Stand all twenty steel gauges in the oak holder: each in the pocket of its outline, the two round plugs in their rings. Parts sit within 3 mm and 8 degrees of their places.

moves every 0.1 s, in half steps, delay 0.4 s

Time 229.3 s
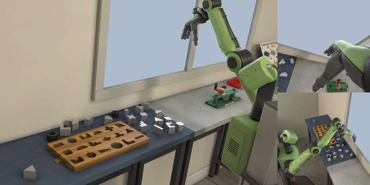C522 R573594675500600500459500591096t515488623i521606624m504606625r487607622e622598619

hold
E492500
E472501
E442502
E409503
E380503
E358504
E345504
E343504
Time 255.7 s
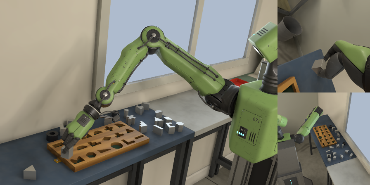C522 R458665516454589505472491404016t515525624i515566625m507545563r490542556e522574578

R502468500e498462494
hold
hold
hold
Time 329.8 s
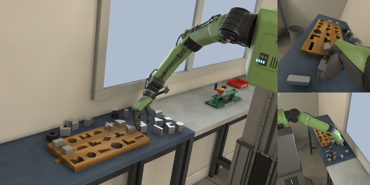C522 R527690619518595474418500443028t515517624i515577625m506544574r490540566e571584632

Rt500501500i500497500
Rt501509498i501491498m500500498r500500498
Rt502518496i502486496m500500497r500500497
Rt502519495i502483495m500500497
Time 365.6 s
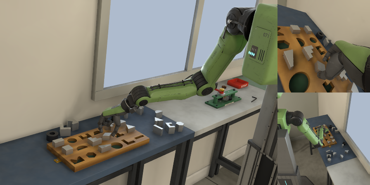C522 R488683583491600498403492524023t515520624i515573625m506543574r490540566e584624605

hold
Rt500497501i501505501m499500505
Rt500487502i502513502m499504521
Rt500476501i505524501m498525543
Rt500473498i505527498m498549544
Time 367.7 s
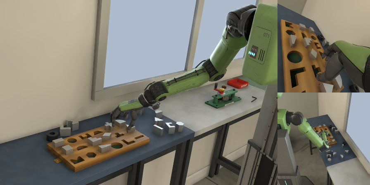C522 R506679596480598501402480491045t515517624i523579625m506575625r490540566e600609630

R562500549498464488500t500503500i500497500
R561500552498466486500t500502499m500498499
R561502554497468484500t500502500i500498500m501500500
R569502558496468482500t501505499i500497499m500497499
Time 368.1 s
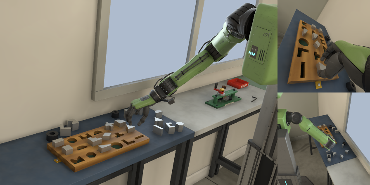C522 R520680606484599497408484466026t515527624i523569625m506566625r490540566e600590645

R573502558496468482500t500500501i500499500m500501501
R573500556496470482500
R572500553497474484500
R557498540498482488500
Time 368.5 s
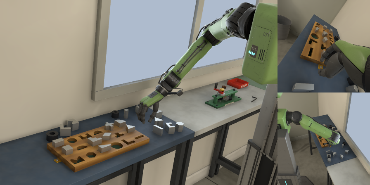C522 R534680618496600492417492444021t515529624i523565625m506565625r490540566e595575651

R540498527499488492500
R521498512
R506498504
R500498500500500500500
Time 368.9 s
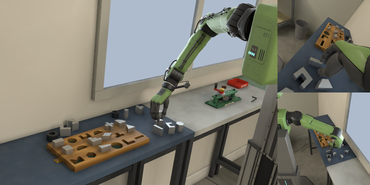C522 R548680628508599490428499431022t515528625i524565625m506566626r490540566e592569652

hold
B500500501
B500500511
B500500527
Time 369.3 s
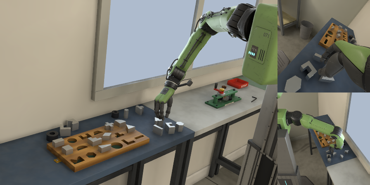C522 R552680630510599490431500428022t515528625i524565625m506566626r490540566e591567653

B500500540
R497500497 B500500540
B500500526
hold
hold
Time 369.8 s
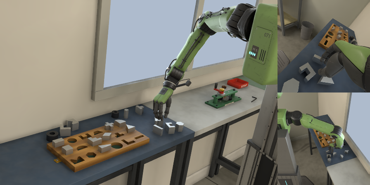C522 R548680626511599491434500425022t515528625i524565625m506566626r490540566e584567650

hold
R500500502
hold
hold
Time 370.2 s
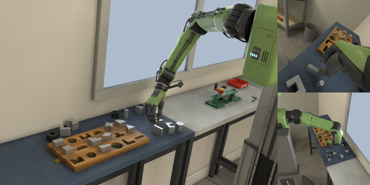C522 R541680620511599492439500421022t515528625i524565625m506566626r490540566e578567647

hold
hold
R504504497502504500500
R509512492506508499500
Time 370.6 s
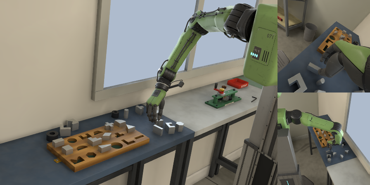C522 R542680621511599492439500421022t515528625i524565625m506566626r490540566e579567647

R516518487515506503500
R519522484520500508500
R515520485526498509500
R506518491527498511500
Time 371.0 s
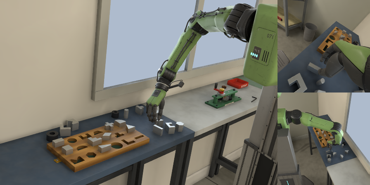C522 R542680620511599492438501421022t515528625i524565625m506566626r490540566e579568647

R501520496521500512500
R502522498511500514500
R504520499505500513500
R504516499500500510500
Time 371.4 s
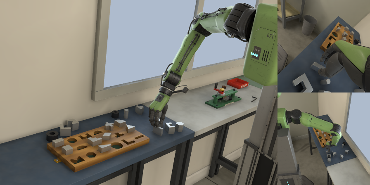C522 R545685618507600506436509423022t515528625i524565625m506566626r490540566e583569648

hold
hold
hold
hold
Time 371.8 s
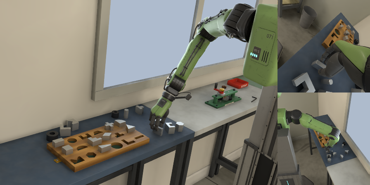C522 R545689618496599516435510424022t515528625i524565625m506566626r490540566e592576647

Rt500506500i500496500m500495500
Rt500507500i500495500
Ri500495500m500494500
Rt500506500i500494500m500494500
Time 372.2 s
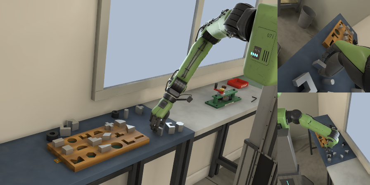C522 R545690618495599515435509424022t515528625i524565625m506566626r490540566e593577647

Rt500502500i500494500m500494500
Rt501507498i500497499m500497499
Rt502519493i499494497m500494496r500500498
Rt503529487i498490495m499490493r500500497
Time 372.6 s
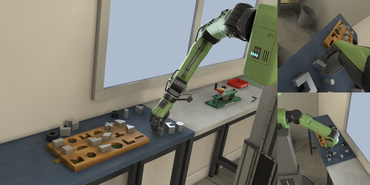C522 R545690618495599515435509424011t515534625i524560626m506560626r490540566e593576647

Rt503530487i497487495m499487493
Ri497485494m499485493r500500497
Rt503527488r500500497
hold
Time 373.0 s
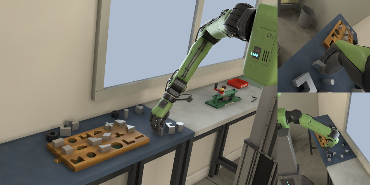C522 R545690618495599515435509424008t515536625i524559626m506559626r490540565e593577647

Rr500500497
hold
Rr500501497
R498490500501498494500
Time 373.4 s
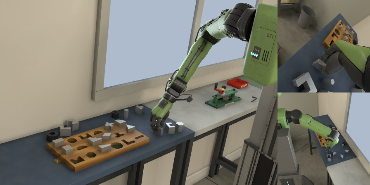C522 R545690618495599515435509424007t515537624i524559625m507559626r490540561e593577647

R496480499500498488500
R496476501491498486500r500501499
R496476503481498486500
R498476509473496489500
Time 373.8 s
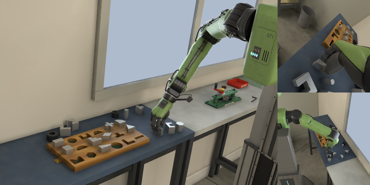C522 R546689618497599515436510424007t515537624i524559625m507559626r490541557e591575647

R498472511467494490500t504527488r499501499
R498464511465494489500
R496458509467494486500
R486456501471498486500
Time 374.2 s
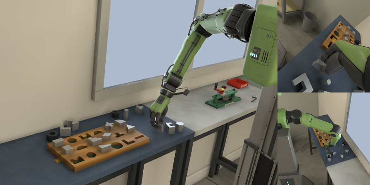C522 R545684618506600503438507422007t515537624i524559625m507559626r490542556e583569648

R473460489476502484500
R452478465493514487500
R436494446508526490500
R434500438515532493500
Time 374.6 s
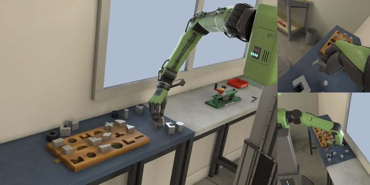C522 R544676619515597480441493420007t515537624i524559625m507559626r489543556e579567647

R442502444516534497500
R452502453516534501500
R464502462516534501500
R475500468515534503500
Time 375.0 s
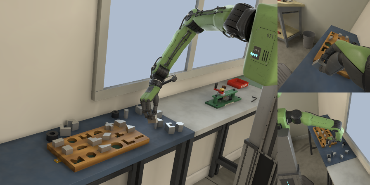C522 R532673610520596478428499430007t515537624i524559625m507559626r489543555e572565645

R483500475513534505500
R490502480511534506500
R497500484511534506500
R500500488511536506500
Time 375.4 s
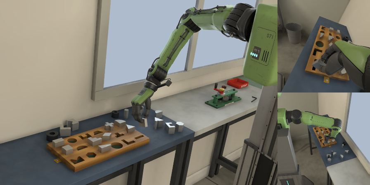C522 R524674601515598485413506451007t515537624i524559625m507559626r489543555e569565645

R502500491511536506500
R505500493509536506500
R505500495509534506500
R505500495509534504500
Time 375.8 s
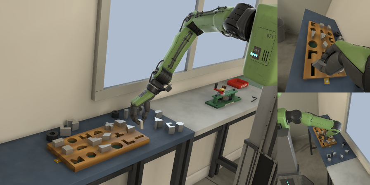C522 R522674598508599491403505475007t515537624i524559625m507559626r489543555e575570645

R503498495509536504500
R503498495511536502500
R503496493508536500500
R503496493508536498500
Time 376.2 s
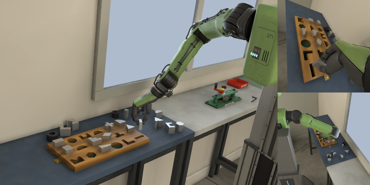C522 R523674597502600496400503501007t515537624i524559625m507559626r489543555e584580644

R501494494508536498500
R498494492507536496500
R498492492507536494500
R498490492507536494500
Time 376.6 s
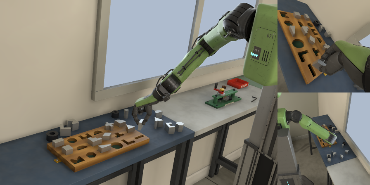C522 R523674597502600502404501528007t515537624i524559625m507559626r489543555e591593639

R496488493505534495500
R496490493505532493500
R499490494505530493500
R499490494505524495500
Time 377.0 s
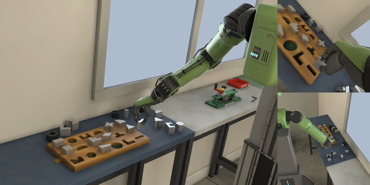C522 R523672595506600506415502552007t515537624i524559625m507559626r489543555e593605630

R499492496503518495500
R500496498
hold
hold
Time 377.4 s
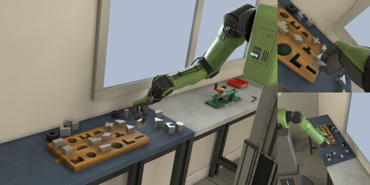C522 R523670594512599507428504570007t515537624i524559625m507559626r489543555e590612623

R500502500
R500514500e500516500
R500524498e500528500
R502524498e500530500
hold
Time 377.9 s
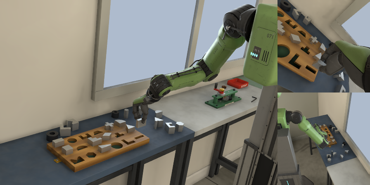C522 R523670594514599507431504572007t515537624i524559625m507559626r489543555e590613621

R500502500
hold
hold
hold
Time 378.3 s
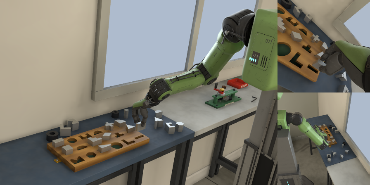C522 R523675594514599507431504572007t515537624i524559625m507559626r489543555e590617621

R511498512502504502500
R522498530505510505500
R534500548506514507500
R539500559508516509500
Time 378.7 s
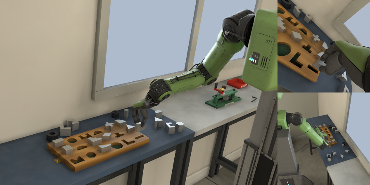C522 R523675594514599507431504572007t515537624i524559625m507559626r489543555e590618621

R535498554507514507500
R526498540507510505500
R514498520
R505498505502502500500
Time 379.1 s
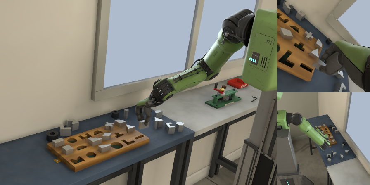C522 R529675603510599510438498578007t515537624i524559625m507559626r489543555e593611629

hold
R500500498
B500500501
B500500511
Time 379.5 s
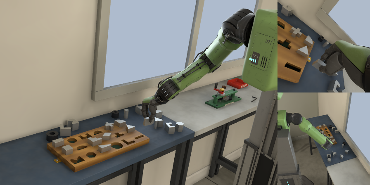C522 R533675609508599513441494581007t515537624i524559625m507559626r489543555e594607633

B500500528
R499498496 B500500543
B500500547
B500500538
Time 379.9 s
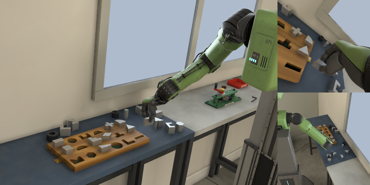C522 R532675608509599513441495581007t515537624i524559625m507559626r489543555e593607632

B500500520
hold
R502500504
hold
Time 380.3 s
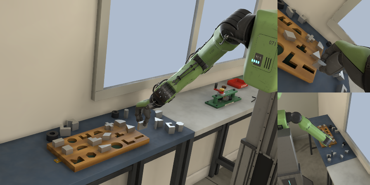C522 R524675594507599514432495573007t515537624i524559625m507559626r489543555e581607626

hold
R500498498
hold
hold
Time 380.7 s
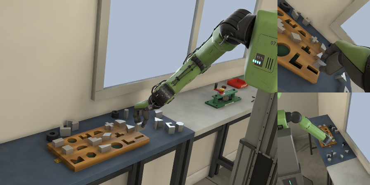C522 R524675594507599514431495572007t515537624i524559625m507559626r489543555e581607625

R500510502498500500500t504526489i497484494m499485492
R500520502496500498500
R500528502496500498500
R500530502496500498500
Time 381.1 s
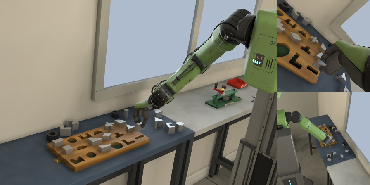C522 R523675594507599514431494572007t515537624i524559625m507559626r489543555e581607626

R500526502496500498500
R500520500498500498500
R500518498498500498500
R500516498498500498500
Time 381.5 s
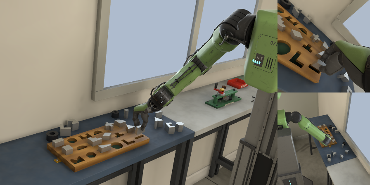C522 R523680594508599511431497572007t516536624i525558626m508559625r489543555e582609625

R500508500
R500502500
hold
hold
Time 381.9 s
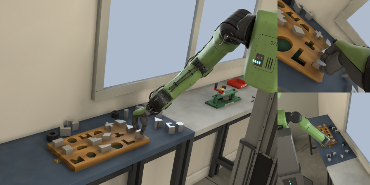C522 R523685594510599509431500572007t516536624i525558626m508559625r489543555e584611623

R500504498
R500510498500500498500
R500510500
R500508500498500500500
hold
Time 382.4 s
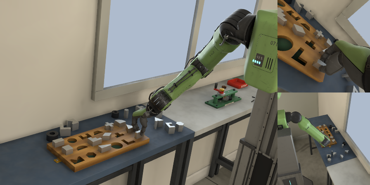C522 R523685594510599509431500572007t516536624i525558626m508559625r489543555e584611623

hold
hold
hold
hold
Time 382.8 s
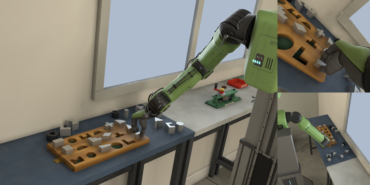C522 R523687594511599508431502572007t516536624i525558626m508559625r489543555e584612622

R500502500t502514495i498492497m498492496
Rt500501500i500499500m500499500
Rt500499500i500502500m500502500
Rt500498500i500503500m501503500
Rt500497500i500504500m500504500
R500500500t500493500i500507500m500507500r500499503
Ri499505500m499505500r501498506
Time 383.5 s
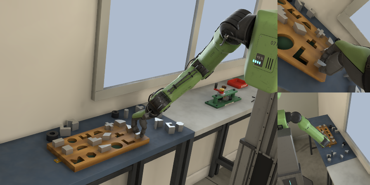C522 R523687594511599508431501572010t516534625i525559626m508560626r489543555e584612622

Rt500496500m499502500r501498508
Rm499500500
Rt499500500r500499504
Rm499500500r500500503
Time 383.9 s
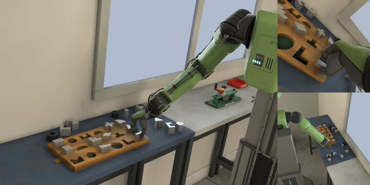C522 R523688594511599508431502572022t516528625i525565626m508566625r489542558e584612622

Rr500500502
hold
hold
R502490500502500500500
R502474498502500502500
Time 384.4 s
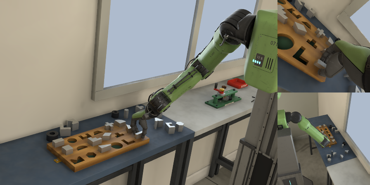C522 R523688594511599508431502572024t515527625i524566626m506566625r490540566e584612622

R512464505504502506500
R531466520504508506500
R554476535504514504500
R575490548504518502500
R581498553504520502500
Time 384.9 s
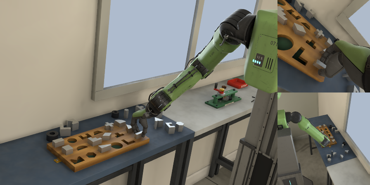C522 R523684594509599509431500572024t515527625i524566626m506566625r490540566e583609624

R579500551502520502500
R565500540502516500500
R548500529502512500500
R529502518502508500500
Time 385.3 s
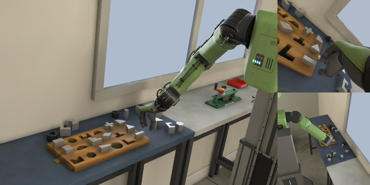C522 R536680603508599512439495579024t515527625i524566626m506566625r490540566e588600632

R514502507
hold
R500500498500500500500
hold
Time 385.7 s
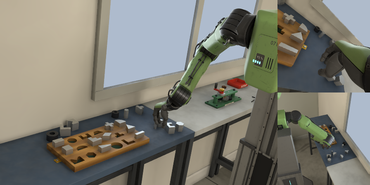C522 R548680611508599512448494585024t515527625i524566626m506566625r490540566e591594636

R500500500 B500500496
B500500483
B500500465
R502500502 B500500448
B500500438
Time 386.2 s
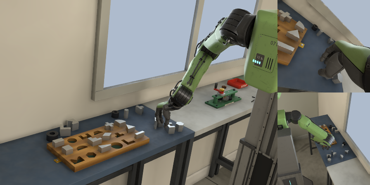C522 R549680611508599512449494586024t515527625i524566626m506566625r490540566e592594636

R504500501 B500500434
B500500437
B500500445
B500500458
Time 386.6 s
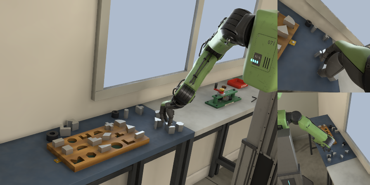C522 R556680618510599511457494590024t515527625i524566626m506566625r490540566e600594640

R497500499 B500500474
hold
R497500497
hold
